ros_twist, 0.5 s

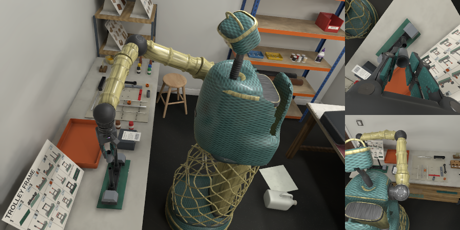R 623 317 341, 1 0 -100, 88 47 0, 26. Base. Camera 399 1040 1223, -5 -75 -65, -99 -2 10

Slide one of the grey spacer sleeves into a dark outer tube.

twist: {linear: {x: -0.005, y: 0.024, z: -0.063}, angular: {x: 0.00, y: 0.00, z: 0.07}}
gripper: {position: 0.017}
cmd_vel: {linear: {x: 0.000, y: 0.000}, angular: {z: 0.000}}
